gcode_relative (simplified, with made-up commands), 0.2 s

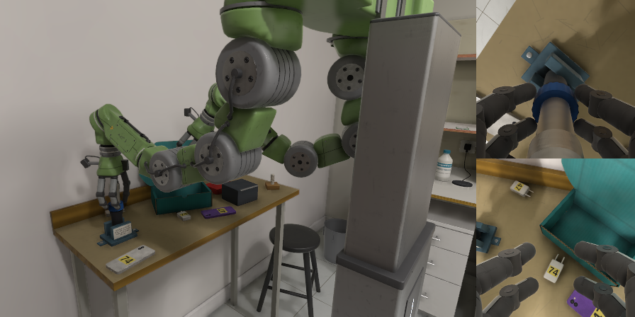R 553 -14 242, 56 15 -82, 26 -97 0, 34, tips 18 -25 147, 18 25 146, -18 25 146, -18 -25 146. L 606 227 123, 0 0 -100, 63 -77 0, 34, tips 18 24 147, 18 -25 147, -18 -25 147, -18 25 147. Base. Camera -245 622 492, 64 -73 -25, -75 -66 2

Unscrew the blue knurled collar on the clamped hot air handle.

T1 G91 G1 X0.0 Y0.0 Z0.0 A0.0 B0.0 C0.0 S35.2
T2 G91 G1 X-0.1 Y-0.4 Z-2.1 A0.0 B0.0 C0.0 S24.8
T2 M100 (thumb) 0.0 -3.1 0.0
T2 M100 (index) 0.0 2.8 0.0
T2 M100 (middle) 0.0 2.8 0.0
T2 M100 (ring) 0.0 -2.8 0.0
